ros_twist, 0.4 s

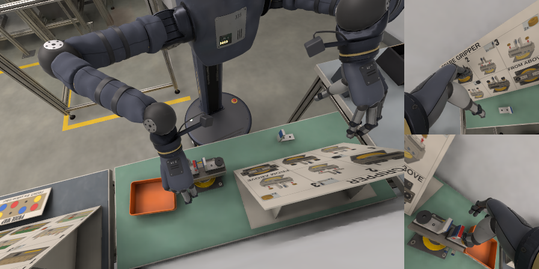R 541 -362 132, 0 0 -100, 98 -20 0, 53, tips 19 14 125, 24 82 125, 6 82 125, -10 40 66, -21 39 59. L 580 33 257, 0 0 -100, -100 0 0, 96, tips 15 12 123, 21 -106 124, 4 -106 125, -13 -107 122, -28 -104 102. Camera 677 -334 668, -43 12 -90, 42 90 -8

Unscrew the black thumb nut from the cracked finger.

right_twist: {linear: {x: -0.038, y: -0.026, z: -0.002}, angular: {x: 0.00, y: 0.00, z: 0.00}}
right_gripper: {position: 0.059}
right_thumb: {thumb_x: -0.007, thumb_y: -0.002, thumb_z: 0.001}
right_index: {index_x: 0.000, index_y: 0.000, index_z: 0.000}
right_middle: {middle_x: 0.000, middle_y: 0.000, middle_z: 0.000}
right_ring: {ring_x: 0.000, ring_y: 0.000, ring_z: 0.000}
right_little: {little_x: 0.000, little_y: 0.000, little_z: 0.000}
left_twist: {linear: {x: 0.000, y: -0.001, z: 0.000}, angular: {x: 0.00, y: 0.00, z: 0.00}}
left_gripper: {position: 0.096}
left_thumb: {thumb_x: 0.000, thumb_y: 0.000, thumb_z: 0.000}
left_index: {index_x: 0.000, index_y: 0.000, index_z: 0.000}
left_middle: {middle_x: 0.000, middle_y: 0.000, middle_z: 0.000}
left_ring: {ring_x: 0.000, ring_y: 0.000, ring_z: 0.000}
left_little: {little_x: 0.000, little_y: 0.000, little_z: 0.000}
